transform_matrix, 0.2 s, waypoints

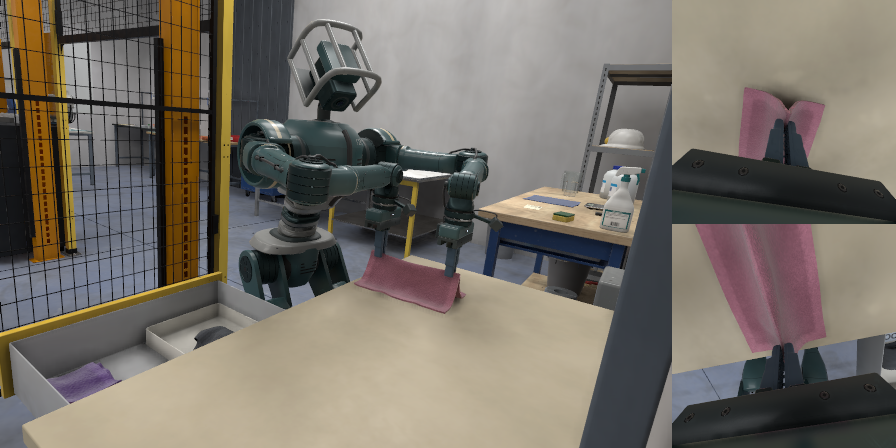R 303 2 237, 1 0 -100, 22 -97 0, 4. L 493 51 237, 0 0 -100, 23 -97 0, 4. Base. Camera 1024 -820 568, -72 65 -24, 66 75 8
right matrix: 0.975 0.224 0.007 0.303 0.224 -0.975 0.000 0.002 0.007 0.002 -1.000 0.237; gripper: 0.004
left matrix: 0.974 0.228 -0.002 0.493 0.228 -0.974 0.004 0.051 -0.001 -0.005 -1.000 0.237; gripper: 0.004
base: 0.000 0.000 0.000

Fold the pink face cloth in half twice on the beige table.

right matrix: 0.976 0.220 0.006 0.300 0.220 -0.976 0.000 0.004 0.006 0.002 -1.000 0.257; gripper: 0.000
left matrix: 0.976 0.219 -0.002 0.490 0.219 -0.976 0.004 0.049 -0.001 -0.005 -1.000 0.256; gripper: 0.000
